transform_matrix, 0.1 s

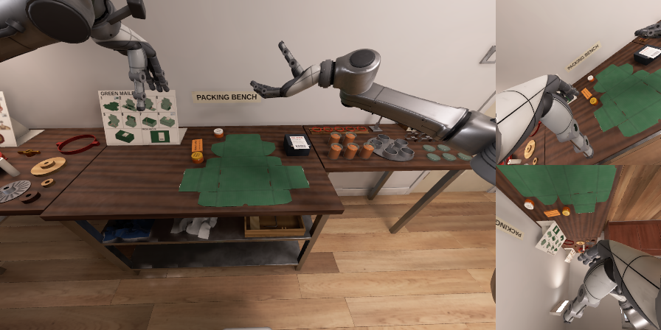R 722 -82 1254, 61 70 38, -18 59 -79, 104, tips 9 -10 133, 25 112 135, 7 113 135, -11 113 131. L 583 214 1227, 0 0 -100, -100 0 0, 104, tips 9 10 133, 25 -112 135, 6 -113 135, -11 -113 131. Base. Camera 140 -2 1385, 75 -2 -66, -3 -100 0
right matrix: 0.772 -0.183 0.608 0.722 -0.410 0.587 0.698 -0.082 -0.485 -0.788 0.378 1.254; gripper: 0.104; thumb: 0.009 -0.010 0.133; index: 0.025 0.112 0.135; middle: 0.007 0.113 0.135; ring: -0.011 0.113 0.131
left matrix: 0.000 -1.000 -0.002 0.583 -1.000 0.000 0.000 0.214 0.000 0.002 -1.000 1.227; gripper: 0.104; thumb: 0.009 0.010 0.133; index: 0.025 -0.112 0.135; middle: 0.006 -0.113 0.135; ring: -0.011 -0.113 0.131
base: 0.000 0.000 0.000

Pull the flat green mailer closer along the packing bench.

right matrix: 0.228 -0.309 0.923 0.788 -0.217 0.908 0.358 -0.105 -0.949 -0.282 0.140 1.192
left matrix: 0.000 -1.000 -0.002 0.584 -1.000 0.000 0.000 0.213 0.000 0.002 -1.000 1.227
